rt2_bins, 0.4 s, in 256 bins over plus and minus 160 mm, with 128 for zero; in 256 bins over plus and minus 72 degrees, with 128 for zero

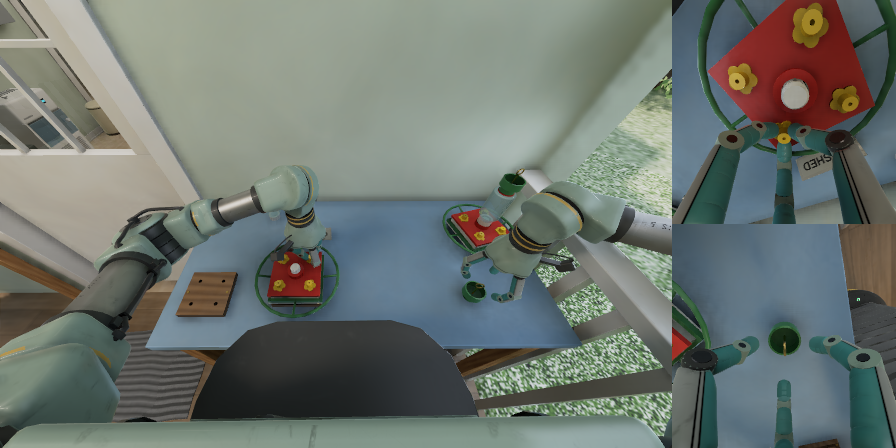R 362 -368 93, 0 0 -100, -63 78 0, 65, tips 0 -40 147, 35 20 147, -35 20 147. L 440 60 84, 0 -6 -100, 8 100 -6, 13, tips 0 14 146, 13 -8 147, -13 -7 147. Base. Camera 104 -3 598, 66 -1 -75, -1 -100 0

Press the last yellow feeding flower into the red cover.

0 128 128 128 128 128 128 138 128 128 128 128 128 128 128 128 128 127 128 129 128 128 128 255 128 128 128 128 128 128 128 128 128 128 128 128
